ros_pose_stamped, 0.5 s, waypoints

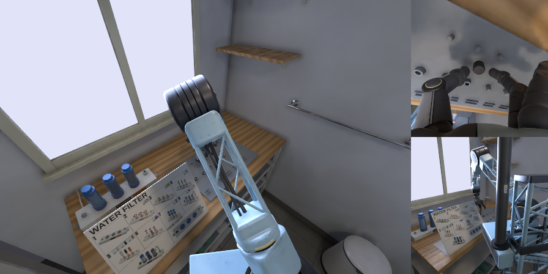R 727 131 867, -3 -15 -99, 85 -52 6, 42, tips 0 -34 176, 30 123 159, 0 31 178, -30 125 157. Base. Camera 25 195 1636, 76 -8 -64, -10 -99 0
pose: {position: {x: 0.7270, y: 0.1311, z: 0.8672}, orientation: {x: 0.872, y: 0.484, z: -0.048, w: 0.059}}
gripper: {position: 0.0419}
thumb: {thumb_x: 0.0000, thumb_y: -0.0340, thumb_z: 0.1757}
index: {index_x: 0.0303, index_y: 0.1228, index_z: 0.1587}
middle: {middle_x: 0.0000, middle_y: 0.0312, middle_z: 0.1777}
ring: {ring_x: -0.0303, ring_y: 0.1246, ring_z: 0.1570}
base: {forward: 0.0000, left: 0.0000, turn_left: 0.000}

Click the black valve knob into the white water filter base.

pose: {position: {x: 0.7268, y: 0.1311, z: 0.8565}, orientation: {x: 0.872, y: 0.484, z: -0.047, w: 0.059}}
gripper: {position: 0.0407}
thumb: {thumb_x: 0.0000, thumb_y: -0.0330, thumb_z: 0.1757}
index: {index_x: 0.0303, index_y: 0.1255, index_z: 0.1562}
middle: {middle_x: 0.0000, middle_y: 0.0302, middle_z: 0.1777}
ring: {ring_x: -0.0303, ring_y: 0.1250, ring_z: 0.1573}
